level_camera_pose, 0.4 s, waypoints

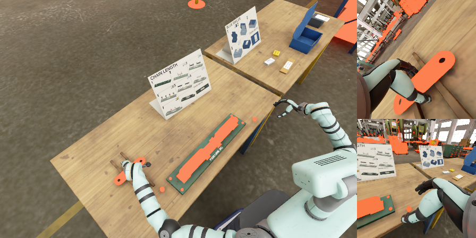R 539 865 685, -64 76 4, 5 0 100, 67, tips 12 -1 104, 18 79 105, 3 79 105. L -259 1048 418, 0 100 0, 72 0 -69, 62, tips 12 -2 105, 17 -77 106, 3 -76 105. Base. Camera 1916, 0 81 59, 100 0 0
R635716421436576504505500600067t500500500i500500500m500500500 L435762355500600500572500431062t500500500i500500500m500500500 B500500500

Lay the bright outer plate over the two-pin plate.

R635716421436576504505500600068 L435762355500600500572500431049t500493500i501506500m500508500
